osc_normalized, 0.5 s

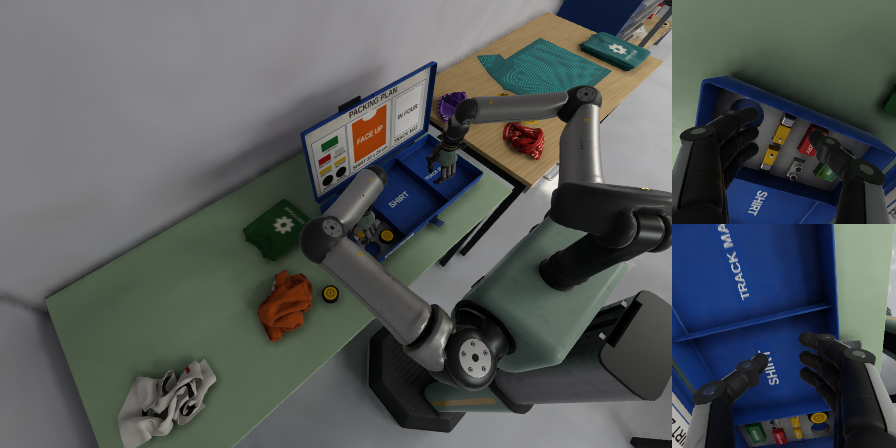R 509 -338 150, -1 0 -100, -99 13 1, 34, tips 0 -27 145, 23 25 147, 0 25 147, -23 25 147. L 523 59 107, 1 0 -100, 94 33 1, 56, tips 0 37 145, 23 -36 147, 0 -36 147, -23 -36 147. Base. Camera 170 489 1053, 39 -35 -85, -64 -77 3

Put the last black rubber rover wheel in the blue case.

[0.000, 0.000, 0.000, 0.000, 0.000, 0.000, 0.47, 0.000, 0.000, 0.000, 0.000, 0.000, 0.000, 0.000, 0.000, 0.000, 0.000, 0.000, 0.000, -0.084, 0.184, 0.032, 0.000, -0.003, 0.482, -0.26, 0.000, 0.035, 0.000, 0.000, -0.042, 0.000, 0.000, -0.040, 0.000, 0.000, -0.041, 0.001, 0.000, 0.000, 0.000]
